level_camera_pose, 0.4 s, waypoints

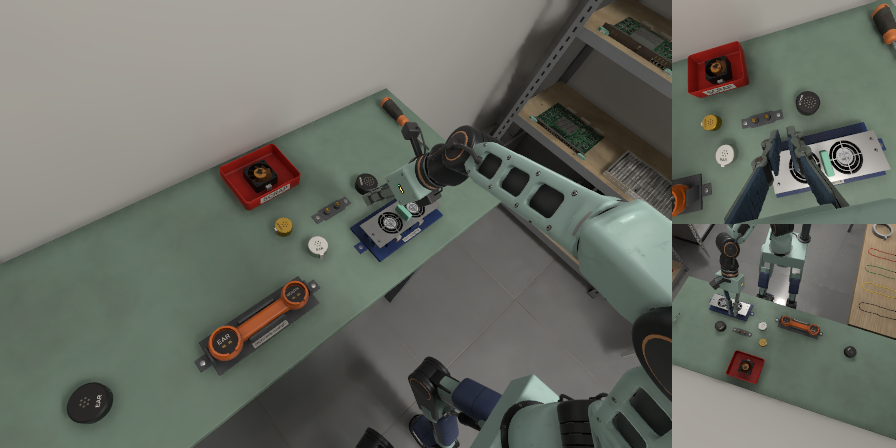R 183 628 469, -29 90 34, 77 0 64, 14. Base. Camera 722, 13 84 52, 99 -15 0
R546657367471590534577500564014 B500500500

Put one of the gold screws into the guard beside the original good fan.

R526661369496600506577500564014
